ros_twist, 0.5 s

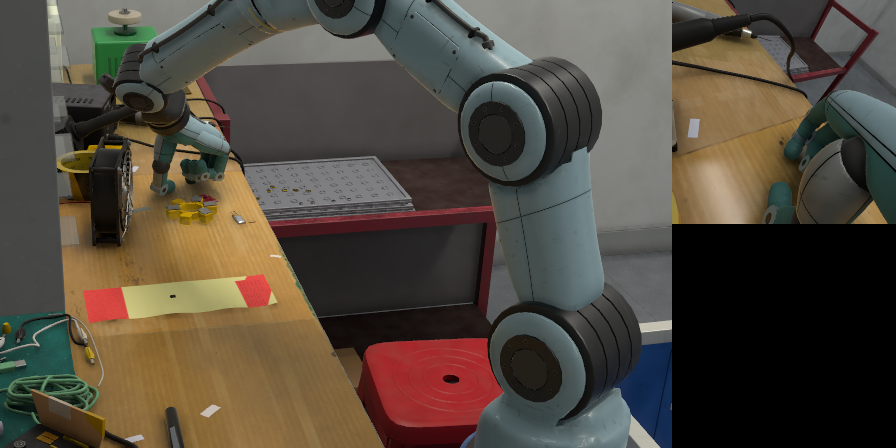R 557 -702 -4, 11 -15 -98, -80 -59 0, 15, tips 20 33 128, 21 80 129, 7 52 88, -12 48 79, -26 46 71. Camera 783 917 690, -26 -87 -42, -96 27 5

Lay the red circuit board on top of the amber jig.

twist: {linear: {x: -0.003, y: 0.020, z: 0.043}, angular: {x: 0.00, y: 0.00, z: -0.11}}
gripper: {position: 0.016}
thumb: {thumb_x: 0.002, thumb_y: -0.001, thumb_z: 0.001}
index: {index_x: -0.002, index_y: 0.000, index_z: 0.002}
middle: {middle_x: 0.000, middle_y: 0.000, middle_z: 0.000}
ring: {ring_x: 0.000, ring_y: 0.000, ring_z: 0.000}
little: {little_x: 0.000, little_y: 0.000, little_z: 0.000}
